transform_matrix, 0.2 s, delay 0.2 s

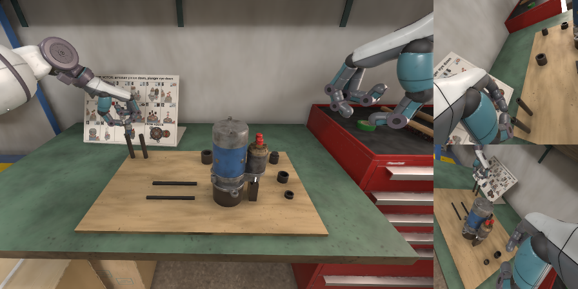R 569 -240 298, 0 0 -100, 85 53 0, 12, tips 24 36 134, 26 81 136, 9 54 93. L 856 335 148, 0 0 -100, -62 78 0, 0, tips 25 -45 133, 28 -68 136, 9 -54 84. Base. Camera 257 2 434, 86 2 -52, 2 -100 0
right matrix: -0.534 0.846 0.003 0.569 0.846 0.534 0.000 -0.240 -0.001 0.003 -1.000 0.298; gripper: 0.012; thumb: 0.024 0.036 0.134; index: 0.026 0.081 0.136; middle: 0.009 0.054 0.093
left matrix: -0.785 -0.620 0.003 0.856 -0.620 0.785 0.000 0.335 -0.002 -0.002 -1.000 0.148; gripper: 0.000; thumb: 0.025 -0.045 0.133; index: 0.028 -0.068 0.136; middle: 0.009 -0.054 0.084
base: 0.000 0.000 0.000

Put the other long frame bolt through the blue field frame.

right thumb: 0.024 0.035 0.133
left matrix: -0.785 -0.620 0.003 0.856 -0.620 0.785 -0.001 0.335 -0.002 -0.003 -1.000 0.183; thumb: 0.026 -0.052 0.130; index: 0.029 -0.061 0.132; middle: 0.009 -0.056 0.079
